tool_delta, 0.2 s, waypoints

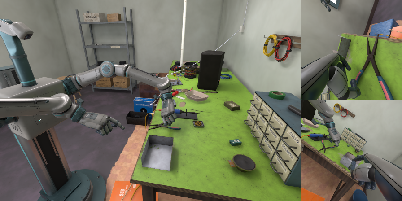R -190 418 533, 29 95 11, 95 -28 -14, 0, tips 33 78 94, 29 110 116, 6 29 74, -8 26 69, -19 29 64. L 106 487 688, 48 87 -12, 40 -9 91, 12, tips 17 -26 104, 17 -70 105, 6 -36 86, -8 -32 78, -19 -32 71. Camera 521, -1 44 90, 100 3 0

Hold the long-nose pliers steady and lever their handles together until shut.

R500500500t500500500i500500500m500500500r500501500l501500500 L507498514501500501501t500500500i499500500m500500500l501500499
